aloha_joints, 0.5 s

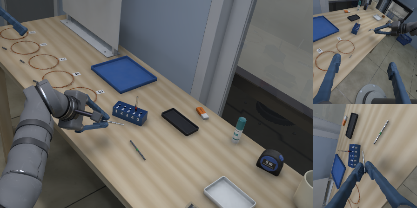R joints 52 29 -71 108 42 -76 -44, 615 -9 88, 69 32 -65, -33 -66 -68, 4. L joints 6 122 -40 136 28 19 -121, 400 311 220, 54 -62 -57, -63 -75 21, 124. Camera 367 -788 770, 38 71 -59, 92 -38 13
[0.112, 2.125, -0.704, 2.374, 0.485, 0.329, -2.110, 1.00, 0.902, 0.508, -1.232, 1.885, 0.735, -1.322, -0.770, 0.04]

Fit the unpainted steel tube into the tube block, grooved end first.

[0.113, 2.125, -0.705, 2.374, 0.485, 0.330, -2.110, 1.00, 0.944, 0.370, -1.114, 1.735, 0.981, -1.467, -0.504, 0.00]
